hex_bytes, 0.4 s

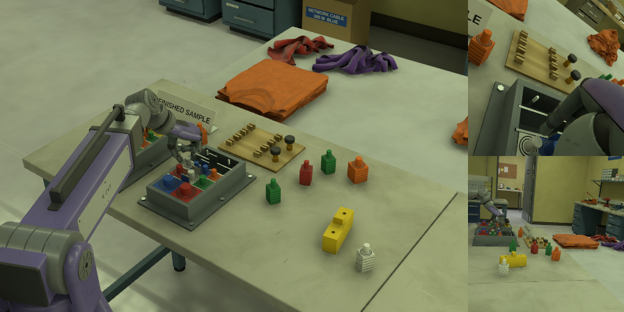R -156 1024 1455, 0 100 1, 87 0 49, 8, tips 15 28 122, 16 67 123, 6 35 84, -9 31 77, -18 32 69. Base. Camera 1115, -2 58 82, 100 3 0

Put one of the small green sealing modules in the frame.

55DA247008067FB675E998008008008008008008008008008008008007FC80A813800800800
